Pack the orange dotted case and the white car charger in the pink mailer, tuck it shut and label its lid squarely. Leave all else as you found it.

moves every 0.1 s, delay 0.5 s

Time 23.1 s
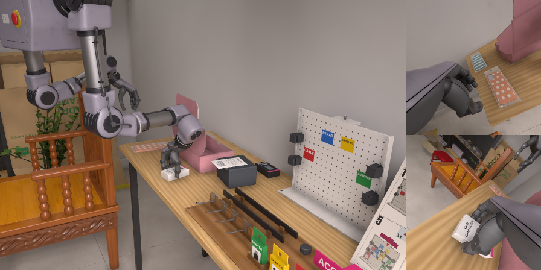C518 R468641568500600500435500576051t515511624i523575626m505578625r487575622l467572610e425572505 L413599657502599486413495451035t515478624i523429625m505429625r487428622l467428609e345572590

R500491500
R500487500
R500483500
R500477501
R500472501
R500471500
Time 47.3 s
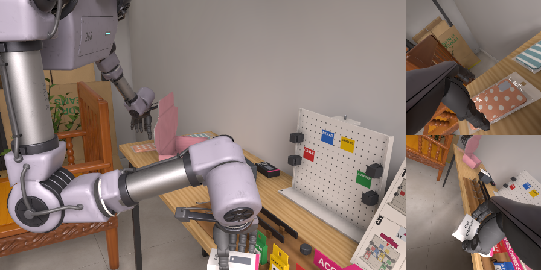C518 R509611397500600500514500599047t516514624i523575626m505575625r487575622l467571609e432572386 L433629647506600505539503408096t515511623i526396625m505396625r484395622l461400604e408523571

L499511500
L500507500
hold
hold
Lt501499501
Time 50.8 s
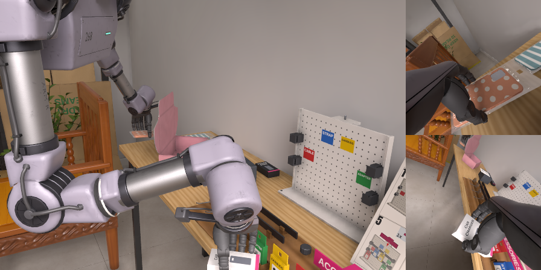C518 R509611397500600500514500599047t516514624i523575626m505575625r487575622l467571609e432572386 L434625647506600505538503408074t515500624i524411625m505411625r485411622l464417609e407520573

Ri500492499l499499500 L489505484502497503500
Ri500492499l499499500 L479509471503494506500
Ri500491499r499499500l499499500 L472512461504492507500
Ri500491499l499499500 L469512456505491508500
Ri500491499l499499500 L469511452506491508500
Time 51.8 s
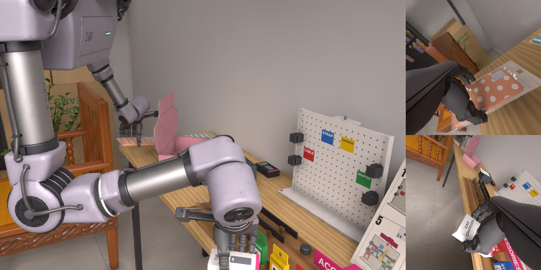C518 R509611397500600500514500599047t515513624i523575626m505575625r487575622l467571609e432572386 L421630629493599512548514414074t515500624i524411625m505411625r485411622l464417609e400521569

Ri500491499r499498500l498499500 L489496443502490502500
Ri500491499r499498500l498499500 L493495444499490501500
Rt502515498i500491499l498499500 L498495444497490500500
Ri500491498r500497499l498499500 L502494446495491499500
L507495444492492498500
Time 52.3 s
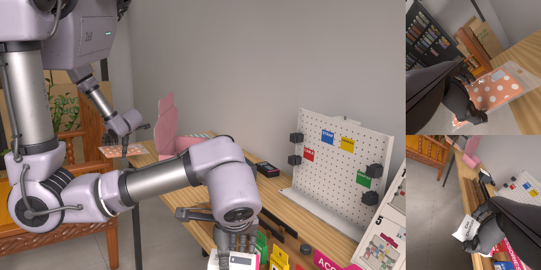C518 R509611397500600500514500599047t515514624i523575625m505575625r487575622l467571609e432572386 L409631603482596520561527425074t515500624i524411625m505411625r485411622l464417609e387527557

L512496446489493497500
Rt500516498i500491499r499499500l500499500 L517496448488494496500
L523495452486495495500
L530495456485497493500
L537494463486500491500
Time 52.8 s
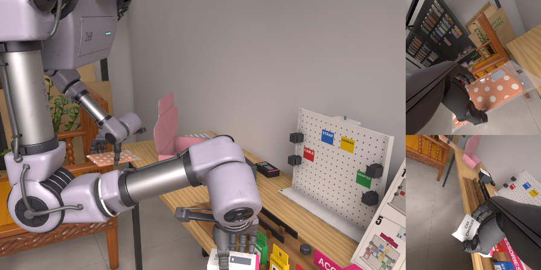C518 R509611397500600500514500599047t516513624i523575625m505575625r487574622l467570609e432572386 L407628573479597514572525436074t515500624i524411625m505411625r485411622l464417609e378532543

L544493469487502489500
L549492479490503488500
L551490489494504488500
L554489499497504488500
L554489508500504489500
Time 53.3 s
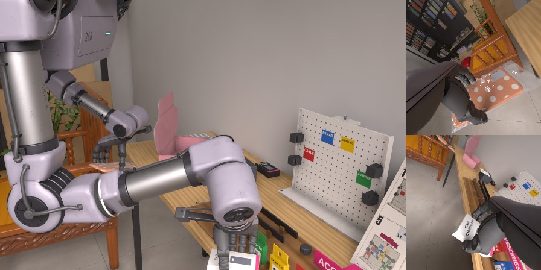C518 R509611397500600500514500599047t515513624i523575626m505575625r487575622l467570609e432572386 L419625548488599490579504439074t515500624i524411625m505411625r485411622l464417609e375536533

L553490516503503491500
L552490521505502492500
L550491525507501494500
L548492529507500496500
L544494534507497498500
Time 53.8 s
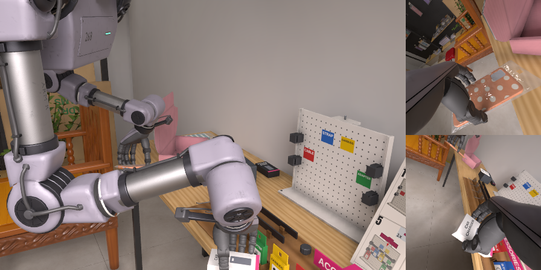C518 R509611397500600500514500599047t515513624i523575626m505575625r487575622l467570609e432572386 L445620540507597479573481435074t515500624i524411625m505411625r485411622l464417609e382543534

L540496539506494500500
L533499544505491503500
L525501550505488506500
L515504553504485507500
L504505552504483507500
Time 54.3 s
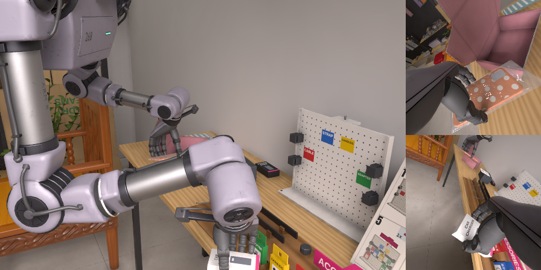C518 R509611397500600500514500599047t515513624i523575626m505575625r487575622l467570609e432572386 L471616553516598488570480431074t515500624i524411625m505411625r485411622l464417609e399549544

L494505549504482506500
Rt502516498i500491499r499498500l499500500 L487504548504481506500
L486502543504483504500
L487501536504486503500
L491500523503491502500
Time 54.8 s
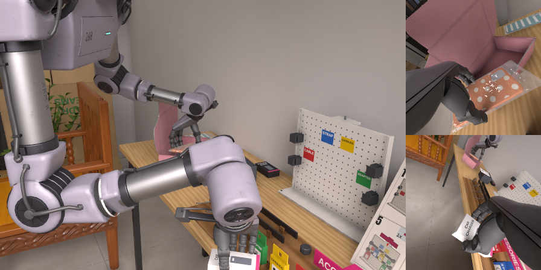C518 R510611397500600500514500599047t515513624i523575626m505575625r487575622l467570609e432572386 L484617578510600499583491445074t515500624i524411625m505411625r485411622l464417609e420548556

L495500511
hold
Ri500491498r499497499l500499500
hold
hold
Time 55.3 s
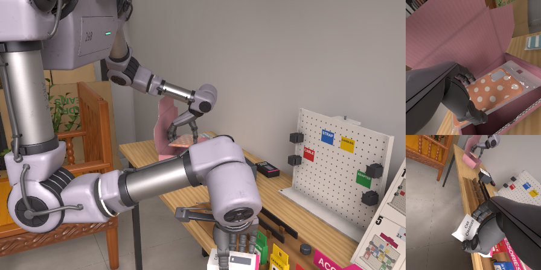C518 R509611397500600500514500599047t516513624i523575626m505575625r487575622l467570609e432572386 L478618599501600506596501472074t515500624i524411625m505411625r485411622l464417609e429543563

Ri500491499r499498500 L501510498
L501520497
Rt500516498i500491499r499499500l499500500 L501528496
L500529498
Ri500491498r499498499 L500530500
Ri500491498r499498499 L500529501
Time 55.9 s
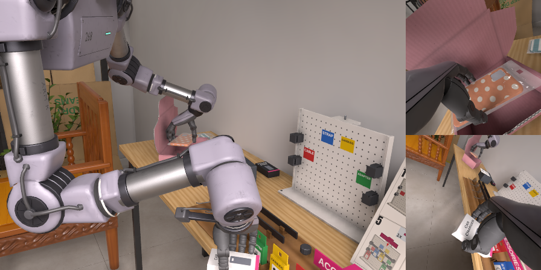C518 R509611397500600500514500599047t516513624i523575625m505575625r487574622l467569609e432572386 L477618601500600507596502473074t515500624i524411625m505411625r485411622l464417609e430542564

Ri500491499r499498500 L500524500
Ri500492499r499499500 L500518500501500500500
Ri500492499r499499500 L500514500
Ri500491499r499498500 L501512500
Ri500491499r499498500 L500507500
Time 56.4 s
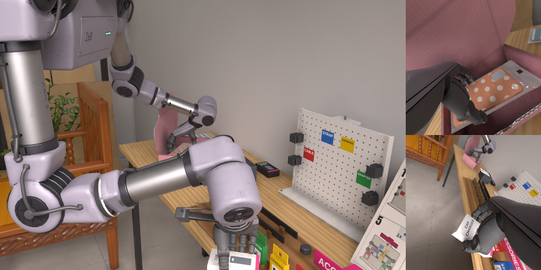C518 R509611397500600500514500599047t516513624i523575626m505575625r487575622l467570609e432572386 L477631600500600507596502473074t515500624i524411625m505411625r485411622l464417609e435552554

Ri500491499r499498500
Ri501491498r499498499
Ri501491498r499497499
R501499498t501517498i500491498r499498499 Lt501486501i499508501m500504500
R503492492500504497500t502518498i500490499r499498500 Lt500495500i500503500m500501500r500501500
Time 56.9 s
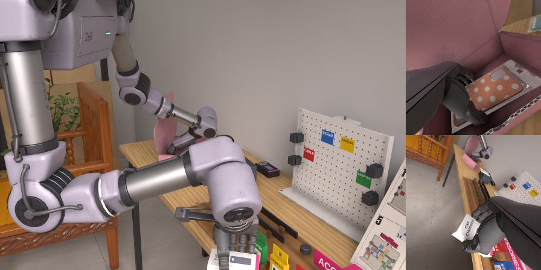C518 R509611397500600500514500599047t515513624i523575626m505575625r487575622l467570609e432572386 L477641600500600507596502473074t515500624i524411625m505411625r485411622l464417609e442557548

R507484484501507494500i500490499r499498500 Lt500501500i500499500m500499500r500499500
R510476475502511492500t502519497i500490498m500495499r499498500 Ll500499500
R513471469502514490500t501518497i500489498r499498500 Li500499500m500499500r500499500l500498500
R514468467502515489500i500489498r499498500 Lt500500501i500499500m500499500r500498500
R513468468503515489500i500490498r499498500 L500499500t500502500i500497500m500497500r500497500l499497500
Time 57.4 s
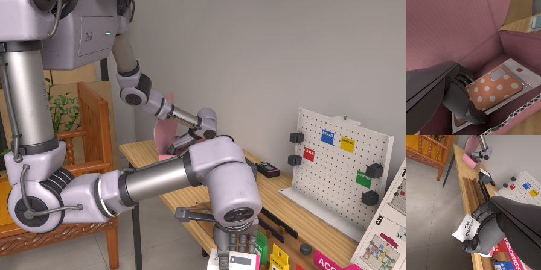C518 R510611397500600500514500599047t515513624i523575625m505575625r487575622l467570609e432572386 L477641600500600508596502473074t515500624i524411625m505411625r485411622l464417609e442557547

R514468468503515489500i500490499r499497499 L500490500t500506500i501492500m500491500r499492500l499494499
R514467467503515488500i500490499r499497499 L500480500t500506499i501491500m500491500r499491500l498492498
R514468467502515488500i500490499r499497499 L500469501t500503500l498491497
R513469469502514489500i500489498r499498500 L500462501t500499500l498493497
R512474474502512490500t500518497i500489498r499498500 L502458500500504501500
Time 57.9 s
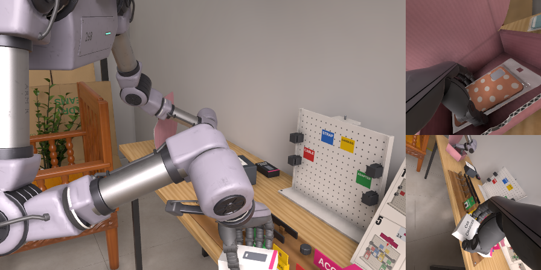C518 R516599384514599501533495594046t516514625i523575625m505575625r487575622l467570609e425569364 L477641600500600508596502473078t515502624i524409625m505409625r485409622l464415609e442557547

R509481480501509493500i500489498r499498500 L505460498500509502500
R506489489501505496500i500490498r499498500 L507469497500514502500
R503496496500502498500i500490498r499498500 L509480496500517503500
R500500500i500490498r499497499 L510487495500519503500
Ri500490499r499497499 L510488495500520503500
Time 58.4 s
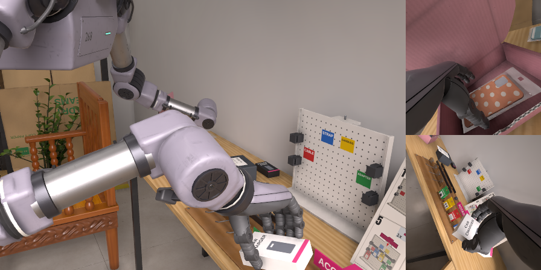C518 R523582367533594499554482582046t516514624i523576626m505575625r487575622l467570609e418550332 L477630600500600508596502473093t515508624i525400625m505400625r484400622l462404606e435552555

Ri500490499r499497499 L509488495500519503500
Ri500490499r499498500 L510486494501519503500
Ri500490498r499498500 L512485493501520503500
Ri500490498r499498500 L512485492501519504500
Rt502518498i500490498r499497500 L512484492501519504500
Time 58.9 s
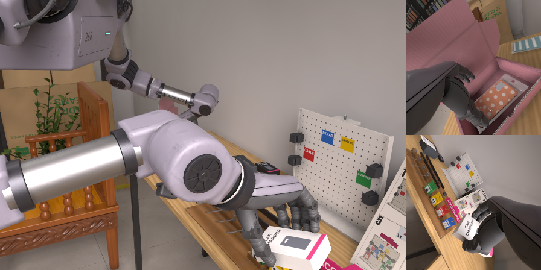C518 R526576362539592497560477577046t515514624i523575626m505575625r487575622l467570609e416542323 L481615598498600509586506450092t515507624i525400625m505400625r484399622l462404606e428546561

Ri500490498r499497499 L513483491502519504500
Ri500490498r499497499 L513483491502519503500
Rt501518497i500490498r499497499 L513482490502519504500
Ri500490498r499498500 L514481490502519504500
Ri500490498r499498500 L516480489502519504500
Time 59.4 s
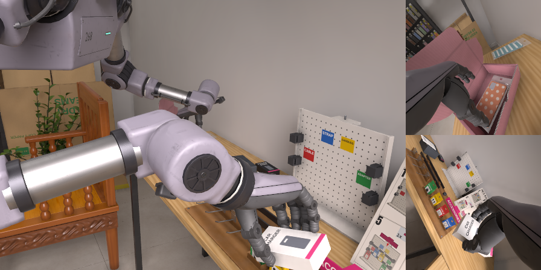C518 R526576362539592497560477577046t515514624i523575626m505575625r487575622l467570609e416542324 L486608595495599511564511424092t515507624i525400625m505400625r484399622l462404606e425546560

Ri500490498r499498500 L516480488502519504500
Ri500490499r499498500 L517478487503519504500
Ri500490499r499498500 L519477487503519503500
Ri500490499r499498500 L521477486502519503500
Ri500490498r499497499 L521476486502520504500
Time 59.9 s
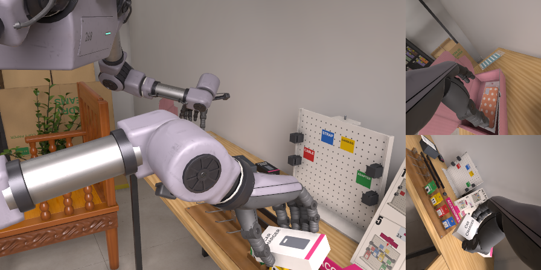C518 R526576362539592497560477577046t516514625i523575625m505575625r487574622l467570609e416542324 L493599591493598516533518407092t515507624i525400625m505400625r484399622l462404606e423546559

Ri500490498r499497499 L521476486503519504500
Ri500490498r499497499 L522476486503519503500
Ri500490498r499498500 L522476485502519503500
Ri500490498r499498500 L521476485502519503500
Ri500490498r499498500 L521476485503519503500
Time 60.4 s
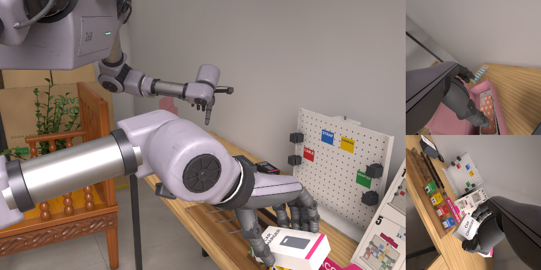C518 R526576362539592497560477577046t516514624i523576626m505575625r487575622l467570609e416542324 L502587584493597523500523403092t515507624i525400625m505400625r484399622l462404606e424548558

Ri500490499r499498500 L520477484503519503500
Ri500490499r499498500 L519479484503519503500
Ri500490499r499497499 L518479485503520503500
Ri500490498r499497499 L517479485503519503500
Ri500490498r499497499 L516480485503519503500
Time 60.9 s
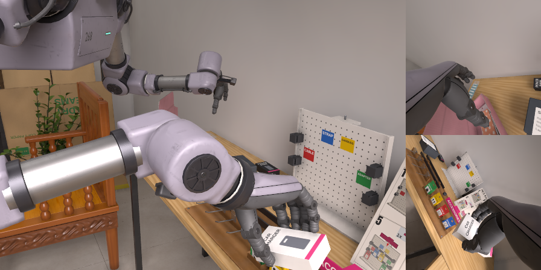C518 R526576362539592497560477577046t516514624i523575625m505575625r487575622l467570609e416542324 L513575577496595530465526410092t515507624i525400625m505400625r484399622l462404606e427550556

Ri500490498r499498500 L516481484503519503500
Ri501490498r499498500 L516482484503519503500
Ri501490498r499498500 L516483484503518503500
Ri501490498r499498500 L515483484504519503500
Ri501490499r499498500 L515483484504520503500
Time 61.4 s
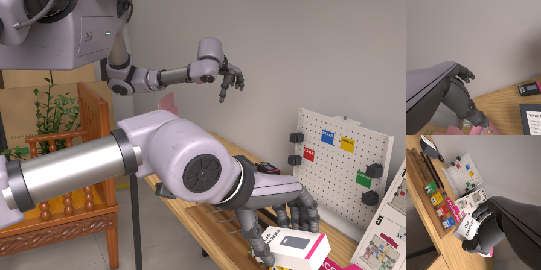C518 R526576362539592497560477577046t516514624i523576626m505575625r487575622l467570609e416542324 L523563570501593536435528429092t515507624i525400625m505400625r484399622l462404606e431550556

Ri501490499r499497499 L515484486504519503500
Ri501490499r499497499 L516484485504519503500
Rt500518497i501490498r499497499 L515485484504519503500
Ri501490498r499498500 L514485484504519503500
Ri501490498r499498500 L514485485505519502500
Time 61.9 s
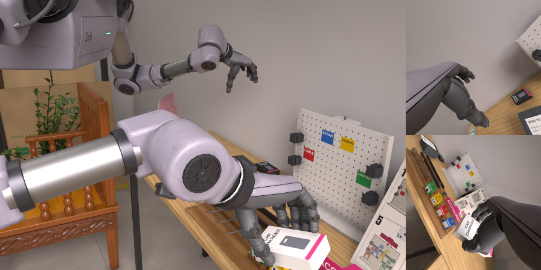C518 R526576362539592497560477577046t516514624i523575625m505575625r487575622l467570609e416542324 L532554562509591540414527457092t515507624i525400625m505400625r484399622l462404606e436549557

Ri501490499r499498500 L514485485505518502500
Ri501490499r499498500 L514486485505519502500
Ri501490499r499497499 L514486485504519503500
Ri501490498r499497499 L514486486505519503500
Ri501490498r499497499 L513486485505519502500
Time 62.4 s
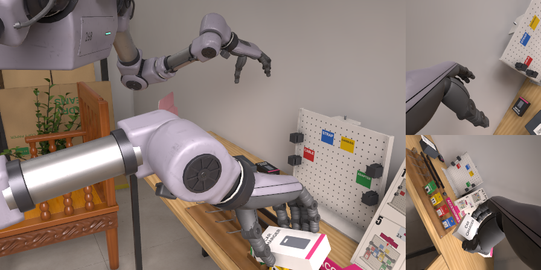C518 R526576362539592497560477577046t515514624i523575625m505575625r487575622l467570609e416542324 L540546554517589543403524490092t515507624i525400625m505400625r484399622l462404606e441546561

Rt502518497i501490498r499498500 L512487485505519502500
Ri501490498r499498500 L511486486505519502500
Ri501490498r499498500 L511486485504519502500
Ri501490498r499498500 L510487486504518501500
Ri501490499r499498500 L506492491503511500500
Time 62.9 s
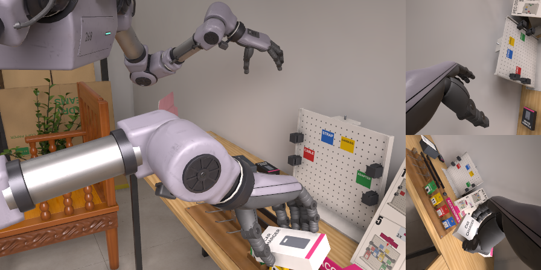C518 R526576362539592497560477577046t515514624i523575626m505575625r487575622l467570609e416542324 L547538547528586543405518524092t515507624i525400625m505400625r484399622l462404606e449543562

Ri501490499r499498500 L502497497501504500500
Rt501518498i501490499r499497499
Ri501490498r499497499
Ri501490498r499497499
Ri501490498r499498500
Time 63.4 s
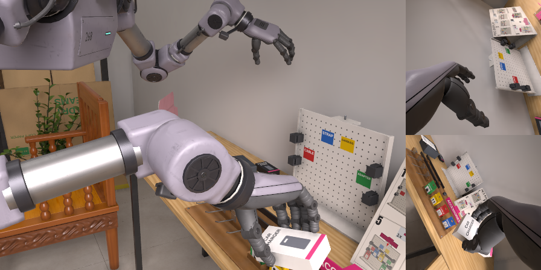C518 R526576362539592497560477577046t516514624i523575625m505575625r487575622l467570609e416542324 L553531539539583539418512556092t515507624i525400625m505400625r484399622l462404606e456539564

Rt501518497i501490498r499498500 L502497497501504500500
Ri501490498r499498500 L504492491503511501500
Ri501490498r499498500 L506488486505517501500
Ri501490498r499498500 L507486484505519500500
Ri501490499r499498500 L506487486505517499500
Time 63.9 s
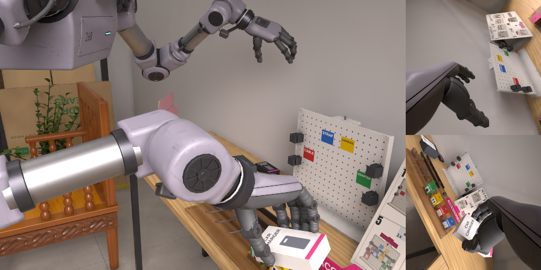C518 R526576362539592497560477577046t516514625i523575625m505575625r487575622l467570609e416542324 L554530538540583539420511559092t515507624i525400625m505400625r484399622l462404606e457539564

Ri501490499r499497499 L504489489504515500500
Ri501490499r499497499 L503493492502510500500
Ri500490498r499497499 L502496496501505500500
Ri501490498r499498500
Ri501490498r499498500
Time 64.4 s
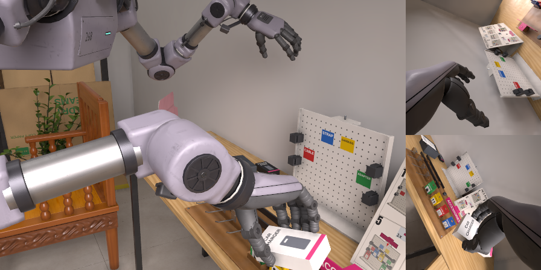C518 R526576362539592497560477577046t516514625i523575625m505575625r487575622l467570609e416542324 L556526533547581535434507574092t515507624i525400625m505400625r484399622l462404606e462538563

Ri501490498r499498500
Ri501490498r499498500
Ri501490498r499498500
Ri501490499r499498499 B498504504
Ri501490499r499497499 B495512511
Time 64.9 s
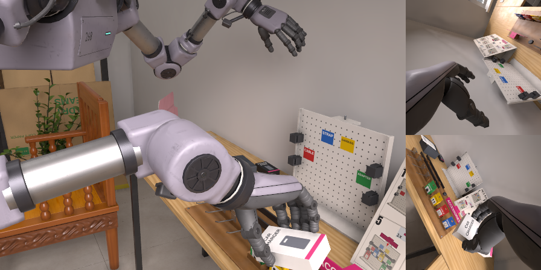C518 R526576362539592497560477577046t516514624i523575625m505575625r487575622l467570609e416542324 L558523530553580530446504584092t515507624i525400625m505400625r484399622l462404606e466537562

Ri500490499r499497499 B491521521
Ri500490498r499498500 B486530529
Ri500490498r499498500 B482537536
Ri500490498r499498500 B479544543
Ri501490498r499498500 B476551550
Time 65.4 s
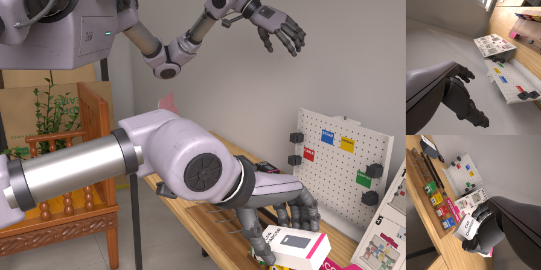C518 R527576363539592497559477578046t516514624i523576625m505575625r487575622l467570609e416542324 L557523531552580531445504584092t515507624i525400625m505400625r484399622l462404606e466537562

Ri500490498r499498500 B473556555
Ri500490498r499498500 B470560560
Ri500490499r499497499 B468562563
Ri500490499r499497499 B467564564
Ri500490499r499498499 B466567567
